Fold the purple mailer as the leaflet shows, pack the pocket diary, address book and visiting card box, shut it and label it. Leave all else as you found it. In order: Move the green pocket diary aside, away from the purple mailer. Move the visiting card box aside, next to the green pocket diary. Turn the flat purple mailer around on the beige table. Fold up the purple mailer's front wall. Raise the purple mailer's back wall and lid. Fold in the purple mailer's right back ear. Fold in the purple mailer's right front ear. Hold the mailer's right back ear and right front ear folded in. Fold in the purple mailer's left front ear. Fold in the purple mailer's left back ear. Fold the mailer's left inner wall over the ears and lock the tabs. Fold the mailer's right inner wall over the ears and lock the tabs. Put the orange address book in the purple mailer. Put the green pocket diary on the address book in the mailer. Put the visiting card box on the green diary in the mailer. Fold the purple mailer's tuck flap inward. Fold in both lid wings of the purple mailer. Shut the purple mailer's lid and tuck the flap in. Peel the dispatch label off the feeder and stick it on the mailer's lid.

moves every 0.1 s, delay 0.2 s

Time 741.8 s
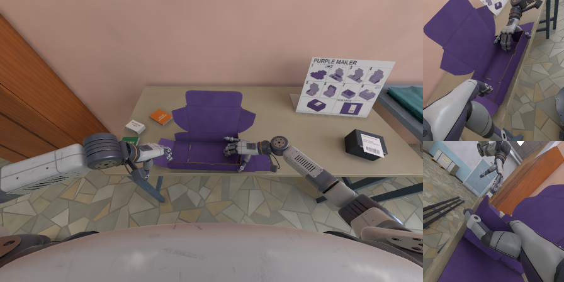C554 R522655343452587511413451508012t608556559i521583625m504583625r487577622l460625583e605610270 L440623313492599491436488424096t515512623i521396625m504394625r488394621l472397603e357565257 E500554

Rt500500502i500501500m499495500l502496504 L465500496501513499500
Rt498498508i501500500m500494501l497499500 L474500498501510499500
L485501499500506500500
Rt499501502m501499502l492507491
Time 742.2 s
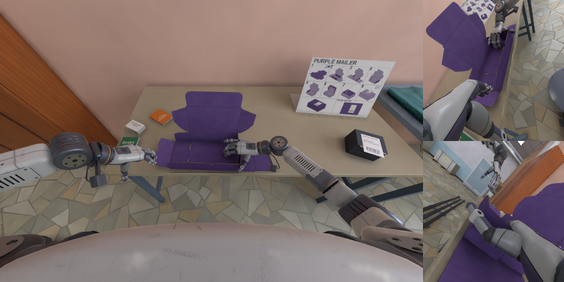C554 R522655343452587511413452508011t609557558i521583625m503582624r487577622l464619590e605610270 L426623311492600494423490437096t515512623i521396625m504394625r488394621l472397603e355549245 E500554

Rt499503499i500499500m502498502l492507490
Rt500504496i499499500m502497502l493507490
Rt500504495m501496502l498503495
Rt500504496i498499500m500494502l504499502 Lt517501499i501492497m500487497r498487495l498495497
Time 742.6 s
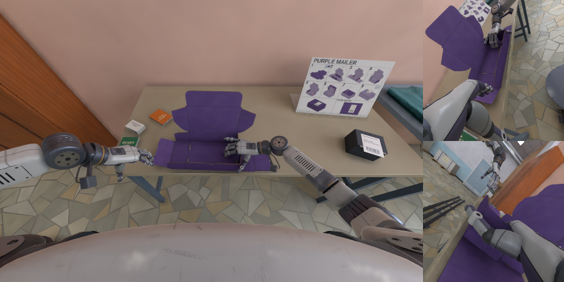C554 R522655343452587511413451508012t609557559i521583625m505583625r487577622l455627579e605610270 L424623310492599494422490439096t515512623i521396625m504394625r488394621l472397603e354548244 E500554

Rt499503498i499500500m499493501l510493510 Li502494497m500485495r497485494l496496497
Lt515501499i502494497m501485495r497485494l495496498
Lt510501499i502494497m501485494r498486492l496496497
Lt510501499i502489495m500485493r498486491l497494495
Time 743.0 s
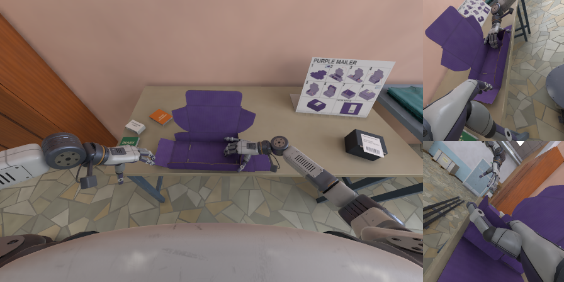C554 R522655343452587511413451508008t609559555i520582625m504582626r487577622l463622586e605610270 L425623311492599494422490439096t532513622i523390622m504379621r485379616l468393601e355548245 E500554

Lt514500497i501489494m500486492r498487490
Lt516500496i501492495m500489493r499488490l498494494
Lt515499496i501494496m500492496r499491492l498492493
Lt514499495m500495497r500494494l497492492
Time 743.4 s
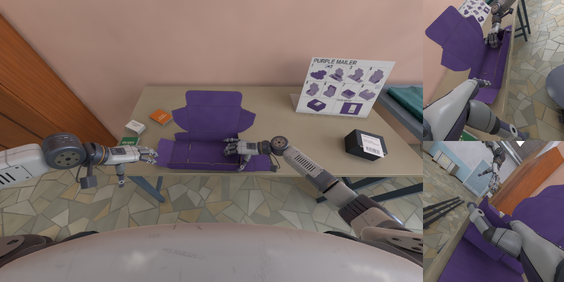C554 R522655343452587511413451508008t609559555i520583625m504582626r487577622l464621587e605610270 L425623311492599494422490439096t547514619i524380617m504362612r483362604l465387595e355548245 E500554

Lt515499494m500495497r500496496l497493492
Lt513499494i500494496m500495497r500498498
Lt511498495i500494496
Lt512498494i500494496m500496497l500499499
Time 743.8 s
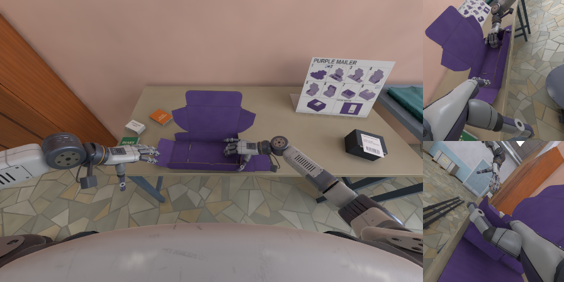C554 R522655343452587511413451508008t609559555i520583625m504582626r487577622l464621587e605610270 L425623311492599494422490439096t566513612i525375614m504354608r483355597l462378586e355548245 E500554

L500502501t510498494i501495495m500496496
L500512496t511498493i501495495m500496496
L500525490499499501500t511497493i501494495m500497497
L499540484498498502500t509497494i501491491m500498498
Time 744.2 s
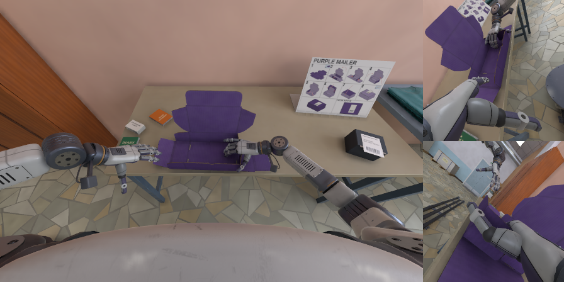C554 R522655343452587511413451508008t609559555i520583625m504582626r487577622l464621587e605610270 L425625310492599494422490439096t579511605i526368608m504349604r483355597l461377585e354548244 E500554

L501548480498498502500t510497492i501493492
L512543485t511496491
L524530497499500501500t510496491i500495495
L522516522500503501500t509496491
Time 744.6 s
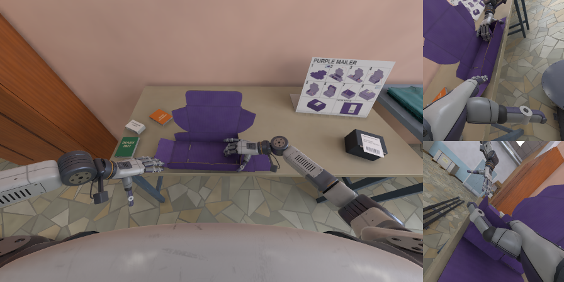C554 R522655343452587511413451508008t609559555i520583625m504582626r487577622l464621587e605610270 L426641303490599492423487437096t593506595i526361603m504347602r483355597l462377585e355553247 E500554

L511506543500507501500t510496489i500495495
L510501551500511500500t509496489i501496494r502498498e511531532
L515500547499513500500t508495489r504498498
L519500537500514500500t508494488i500500499m496500501r505499499
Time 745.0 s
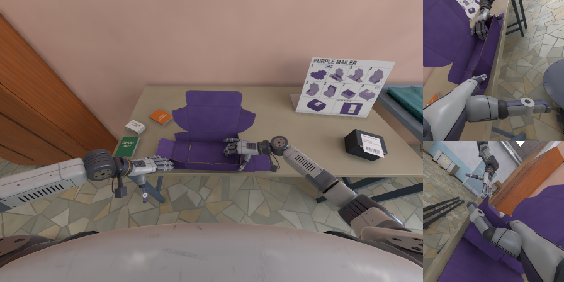C554 R522655343452587511413451508008t609559555i520583625m504582626r487577622l464621587e605610270 L432645315488599492419486443096t605501582i527357597m506348603r481355597l462377585e358568257 E500554

L518499528500513500500t508494487m495501503r501500500
L517498522500513500500t507494486i500501502m495501502r499501501
L516498519500513500500t506494486m498498498r498501501
L515497516500514501500t505494487i500499500m502496495
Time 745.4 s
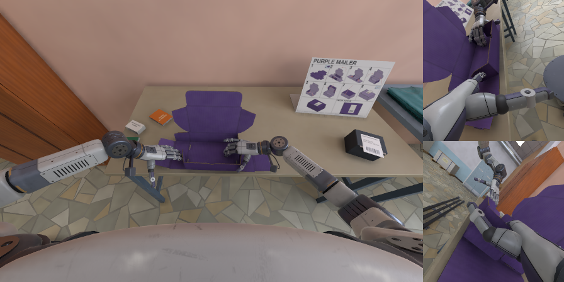C554 R522655343452587511413451508008t609559555i520583625m504582626r487577622l464621587e605610270 L439644327487599494410486459096t615493566i527357597m501349605r484355597l462377585e364577268 E500554

L514497515499514502500t504495490i500498498m503496495r499500500
L514496514499513504500t503495491i500497496m503497496
L514496514499513505500t503494489i500496494m502497496
L514495513499512505500t502495490
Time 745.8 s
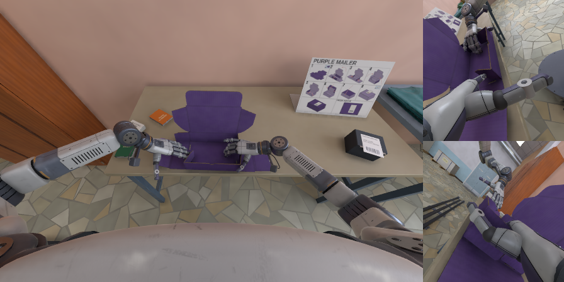C554 R522655343452587511413451508008t609559555i520583625m504582626r487577622l464621587e605610270 L445643332483599496404483477096t621487552i526357598m503347602r483355597l462377585e369581277 E500554

L514494512499512506500i501496494
L515493509499512507500i502496495
L516494504499512507500i503496494
L514496493500512506500i504496494
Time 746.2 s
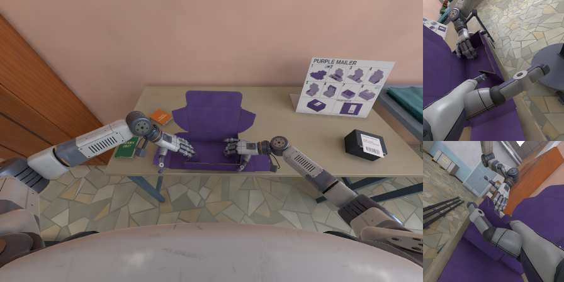C554 R522655343452587511413451508008t609559555i520583625m504582626r487577622l464621587e605610270 L450640336475597499403475494096t623481542i526356597m504346601r482355597l462377585e376583287 E500554

L510498485500511504500i504496494
L503500490500505500500i503496494
L497503502499497497500i501496494
L492505510499490494500i501496494
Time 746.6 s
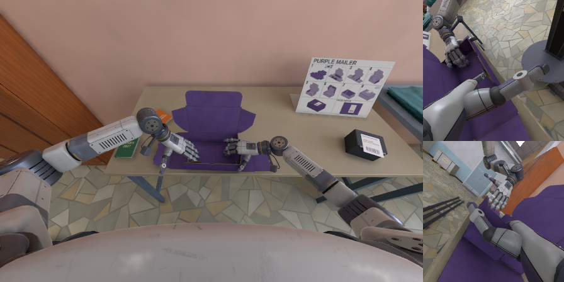C554 R522655343452587511413451508008t609559555i520583625m504582626r487577622l464621587e605610270 L454639333470595503405469506096t623481542i528353592m505345601r482355597l462377585e379584291 E500554

L488507512500486492500i499497495
L483508508501485491500i497499499
L478510502501485491500i497502503
L470511499502485490500i499504506
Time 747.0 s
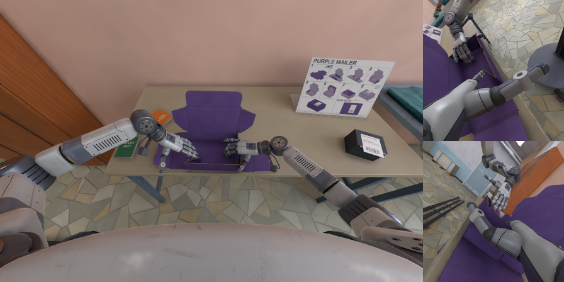C554 R522655343452587511413451508008t609559555i520583625m504582626r487577622l464621587e605610270 L450641336479598498403479490096t623481542i527349587m505345601r482355597l462377585e375584285 E500554

L463512499502487489500i501505507
L451513503502490489500i501505507
L444513510502494490500
L444510522502497493500i500502502
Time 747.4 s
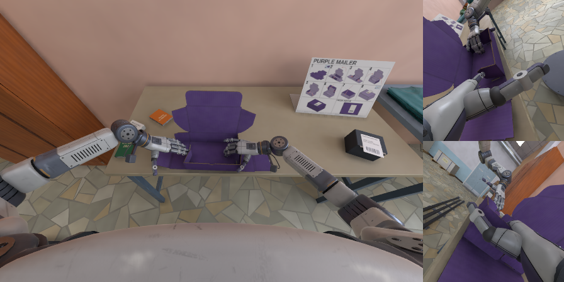C554 R522655343452587511413451508008t609559555i520583625m504582626r487577622l464621587e605610270 L437645335493600498404493473096t623481542i527355595m505345601r482355597l462377585e366580271 E500554

L452506535501499496500i500500499e501499504
L469505549501502497500i500500499e513511525
L486507558501505496500
L499510558501509494500
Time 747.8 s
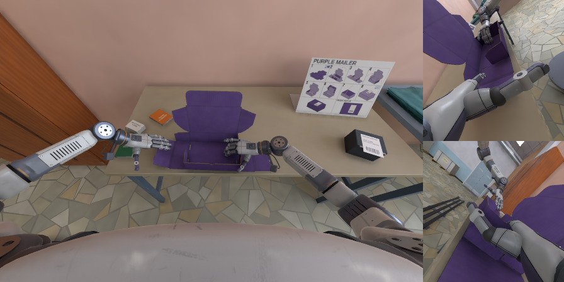C554 R522655343452587511413451508008t609559555i520583625m504582626r487577622l464621587e605610270 L418648347501600500404501471096t623482542i527356596m505345601r482355597l462377585e365579271 E500554

L506512554502512492500
L519512541502512491500
L531510527502510492500
L529507502501506495500
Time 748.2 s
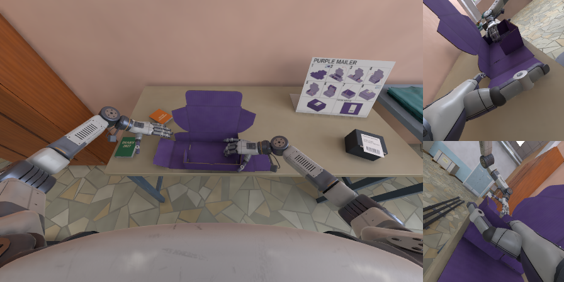C554 R522655343452587511413451508008t609559555i520583625m504582626r487577622l464621587e605610270 L421651367512599502402512485096t623482542i527357596m505345601r482355597l462377585e380588289 E500554

L519504481
L510504477500501500500i503497497
L505503488
L501502498i502498498
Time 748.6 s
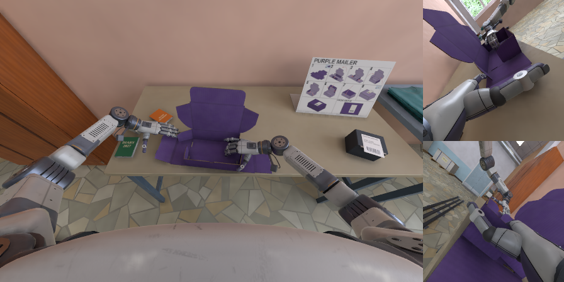C554 R523654343452587512413451508006t609559555i520583625m503579625r487577622l464621587e605610270 L429652364518598502402518490096t623481542i527358598m505345600r482355597l462377585e381591288 E500554

Li500498498
Li497498498
L501500493500499502500i496498498e492495494
L503499476499498503500i494498498e480490480
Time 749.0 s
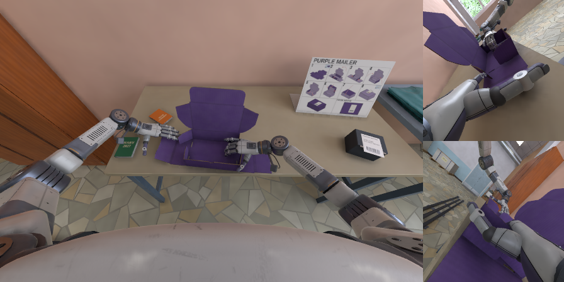C554 R522654343452587512413451508006t609559555i520583625m503579625r487577622l464621587e605610270 L429653363518598502402518491096t623481542i528357597m505345600r482355597l462377585e381591287 E500554

L506497462499496505500i495497497
L511494458499494507500i499498498
L517491463499491508500i503501501m501496495
L522492471498490508500i504500501m502496494
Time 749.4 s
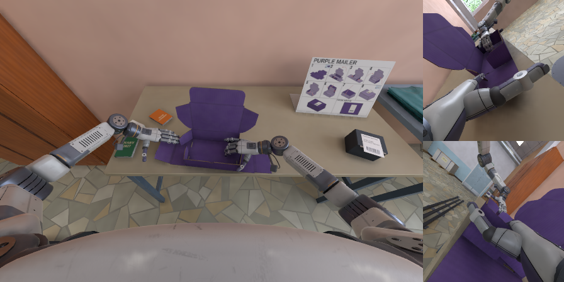C554 R523654343452587512413451508006t609560555i520583625m503579625r487577622l464621587e605610270 L431651351511599502402511485096t623481542i522354594m503345600r482355597l462377585e372587277 E500554

L524493478497489507500i503501501m503496494
L524494484497489506500i501501501m503497495
L524494487498488506500i501499498m502501501
L524494489498488506500i501496495m500505506
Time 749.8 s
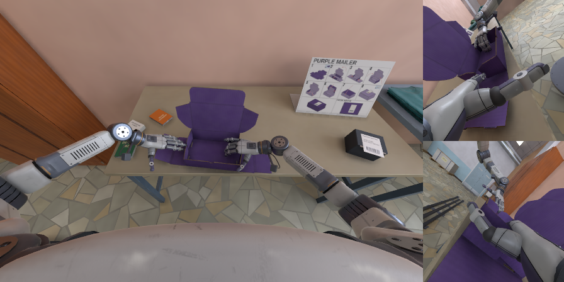C554 R522654343452587512413451508006t609559555i520583625m503579625r487577622l464621587e605610270 L439648341500600500404501471096t623481542i526357598m506341595r482355597l462377585e368582273 E500554

L524494491498487505500m498511513
L523495494497487504500i501496495m497510512
L523496496497487503500i501496494m498502503
L522496499498487503500i501496494m500497497
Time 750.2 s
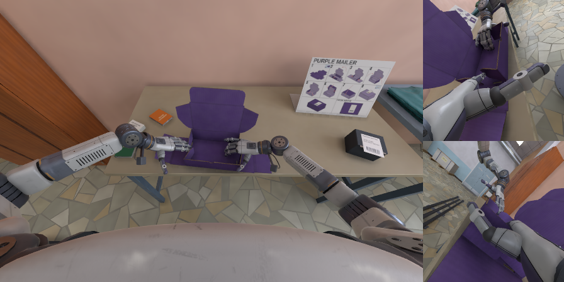C554 R522654343452587512413451508006t609559555i520583625m503579625r487577622l464621587e605610270 L448646336493600497411493455096t623481542i527354594m505350606r482355598l462377585e369583275 E500554

L521497500498487503500i501497495m499493492
L520497501498486503500i501500500m498492490r500498498
L520497502498486502500i500503504m495493491r500497497
L519498503499486501500m493496493r500497496
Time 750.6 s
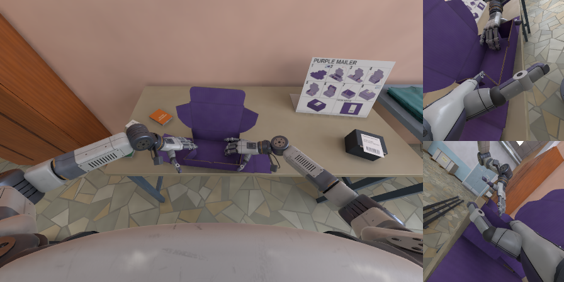C554 R522654343452587512413451508007t609560555i520583625m503580626r487577622l464621587e605610270 L457644335490599493421488440096t623481542i527351590m507345601r482356598l462377585e374588280 E500554

L519499504499486500500m491499498r501497496
Rt498496510i501500500m503502498l493501498 L518500507500486500500m491503502r502497496
Rt498497509m504503497l490501499 L515497508500488500500m492507507r503499498
Rt499498506m505503497l491500500 L511492506500491500500m494510511r505499498
